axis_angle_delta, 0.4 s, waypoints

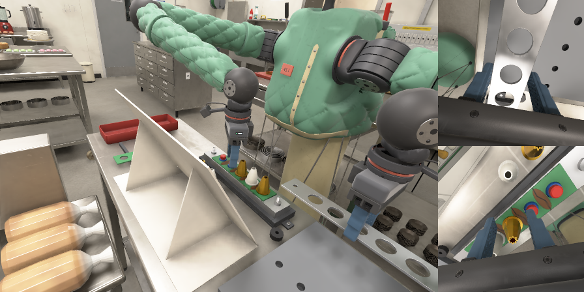R 533 156 932, 0 0 -100, -47 -88 0, 44. L 489 497 964, 0 0 -100, 100 5 0, 52. Camera 889 601 1273, -50 -73 -47, -84 53 7

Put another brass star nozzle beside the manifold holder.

right position: -2.5 1.8 -3.1; rotation: 0.02 0.02 -1.00 13.7; gripper: 2.3
left position: 0.1 0.0 0.1; gripper: 4.2
